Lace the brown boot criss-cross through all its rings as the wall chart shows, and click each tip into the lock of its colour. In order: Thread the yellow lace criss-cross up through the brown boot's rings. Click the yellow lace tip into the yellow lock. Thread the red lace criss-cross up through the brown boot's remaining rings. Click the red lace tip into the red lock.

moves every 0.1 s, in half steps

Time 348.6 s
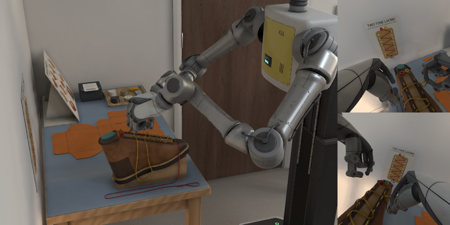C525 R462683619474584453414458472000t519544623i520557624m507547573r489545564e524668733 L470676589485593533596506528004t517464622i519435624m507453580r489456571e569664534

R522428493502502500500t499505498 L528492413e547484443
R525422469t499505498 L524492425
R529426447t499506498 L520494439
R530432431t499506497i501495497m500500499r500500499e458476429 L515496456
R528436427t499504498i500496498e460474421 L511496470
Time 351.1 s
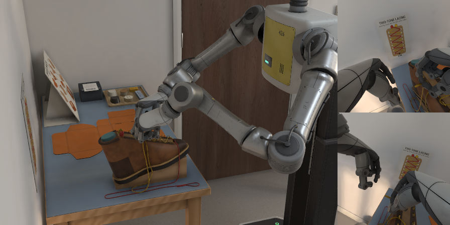C525 R474677592486589457409471471000t519544623i520557624m507547573r489545565e514664707 L475675572485593533596505528004t517464622i519435624m507453580r489456571e580660521

R500502506t499505498
R499510520t499505498
R495520538498500500500t499505498
R488528560t499505498
R482528576t499505498e516504576
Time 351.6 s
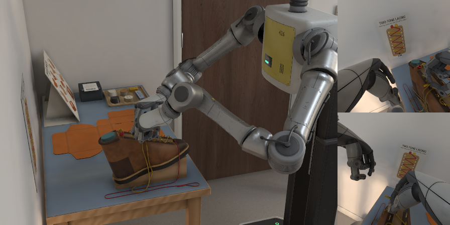C525 R472681599486589456409471471000t519544623i520557624m507547573r489545565e517666714 L475675571485593533596505528004t517464622i519435624m507453580r489456571e580660521

R476520593t499505498e512492588
R473512599498500502500t499505498e514484592 L500498508
R469510601498500504500t499505498 L495500526
R469516599498500506500t499505498 L489502548
R469526597496500510500t499505498 L482506572
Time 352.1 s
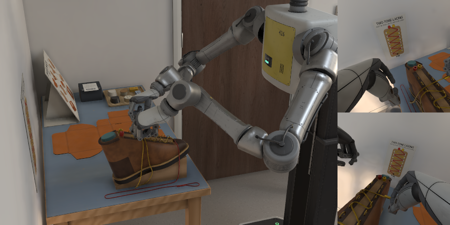C525 R464686627482588455410467472000t519544623i520557624m507547573r489545565e523664738 L473675578485593533596505528004t517464622i519435624m507453580r489456571e577661524

R468530591496500512500t499506498 L474508589
R472530573494500514500t499506498i500495498m500500499r500500499e543510549 L471508603
R481520537496500514500t500507497i501494497m500500498r500500498 L471512603
R495500476t500507497m500500497r500501497 L476522589
R508484428t500507497m500500497 L482532567e473514549
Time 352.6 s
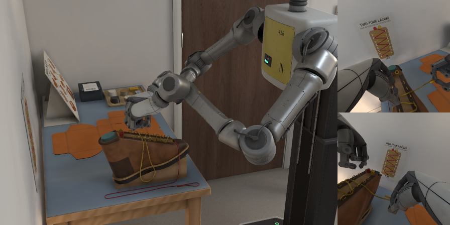C525 R458691635474584453413458473000t519544623i520557624m507547570r489546562e531667747 L466680604486594532596505528004t517464622i519435624m507453580r489456571e564666541

R514478416t499506497m500501498r500501498 L489534536
R514482430t499504498i500496498r500500499 L496528514
R513488452t499504498m500500502r500499501 L502514504
R511494468t499504498r500499503
R509498476t499505498m500499503
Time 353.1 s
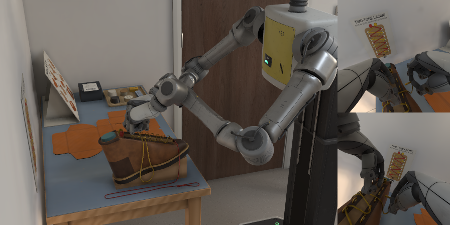C525 R460688621474584453413458473000t518544623i520557624m507548571r489545562e526670734 L464685607485593533596505528004t517464622i519435624m507453580r489456571e563668545

R507500480t499505498e493502480
Rt499505498r500500501e496500490
R502498496t499505498
Rt499505498m500500501
Rt499505498
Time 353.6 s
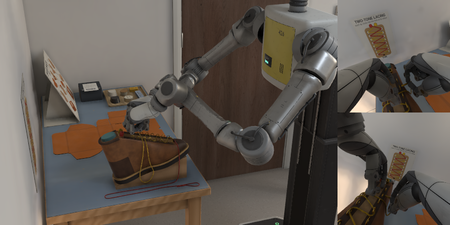C525 R461688618474584453413458473000t518544623i520557624m507547573r489545564e526671731 L464685607485593533596505528004t517464622i519435624m507453580r489456571e563668545

Rt499505498
Rt499505498
Rt499505498 L502498498
R504498498t499505498
Rt499505498
